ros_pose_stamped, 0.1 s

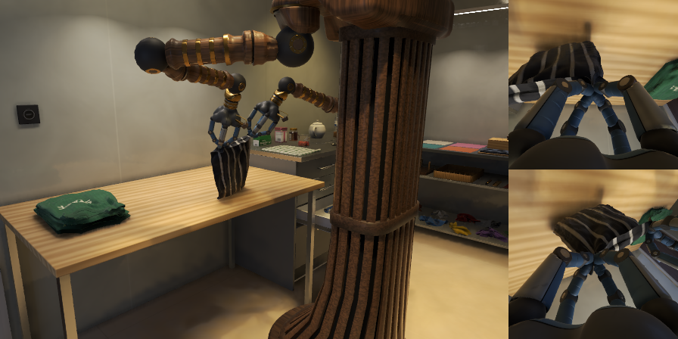R 558 -50 1100, 34 47 -81, 57 58 58, 1, tips 0 -11 175, 10 2 174, -1 10 174, -10 -3 173. L 553 161 1075, 37 1 -93, -69 68 -27, 5, tips 0 14 174, 9 -1 171, -1 -11 172, -4 2 168. Base. Camera -664 1182 1319, 68 -69 -22, -71 -70 0
right_pose: {position: {x: 0.5575, y: -0.0501, z: 1.1004}, orientation: {x: 0.347, y: 0.887, z: 0.296, w: 0.077}}
right_gripper: {position: 0.0012}
right_thumb: {thumb_x: 0.0000, thumb_y: -0.0110, thumb_z: 0.1747}
right_index: {index_x: 0.0099, index_y: 0.0015, index_z: 0.1737}
right_middle: {middle_x: -0.0009, middle_y: 0.0098, middle_z: 0.1741}
right_ring: {ring_x: -0.0102, ring_y: -0.0027, ring_z: 0.1735}
left_pose: {position: {x: 0.5525, y: 0.1614, z: 1.0750}, orientation: {x: -0.396, y: 0.899, z: -0.071, w: 0.176}}
left_gripper: {position: 0.0049}
left_thumb: {thumb_x: 0.0000, thumb_y: 0.0139, thumb_z: 0.1737}
left_index: {index_x: 0.0091, index_y: -0.0009, index_z: 0.1714}
left_middle: {middle_x: -0.0011, middle_y: -0.0106, middle_z: 0.1720}
left_ring: {ring_x: -0.0045, ring_y: 0.0018, ring_z: 0.1683}
base: {forward: 0.0000, left: 0.0000, turn_left: 0.000}

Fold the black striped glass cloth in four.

right_pose: {position: {x: 0.5522, y: -0.0509, z: 1.1019}, orientation: {x: 0.360, y: 0.881, z: 0.296, w: 0.080}}
right_gripper: {position: 0.0000}
right_thumb: {thumb_x: 0.0000, thumb_y: 0.0110, thumb_z: 0.1582}
right_index: {index_x: -0.0214, index_y: -0.0002, index_z: 0.1476}
right_middle: {middle_x: 0.0004, middle_y: -0.0241, middle_z: 0.1460}
right_ring: {ring_x: 0.0215, ring_y: -0.0001, ring_z: 0.1467}
left_pose: {position: {x: 0.5536, y: 0.1624, z: 1.0776}, orientation: {x: -0.380, y: 0.905, z: -0.077, w: 0.178}}
left_gripper: {position: 0.0000}
left_thumb: {thumb_x: 0.0000, thumb_y: -0.0071, thumb_z: 0.1586}
left_index: {index_x: -0.0189, index_y: 0.0001, index_z: 0.1494}
left_middle: {middle_x: -0.0001, middle_y: 0.0182, middle_z: 0.1497}
left_ring: {ring_x: 0.0174, ring_y: -0.0002, ring_z: 0.1512}
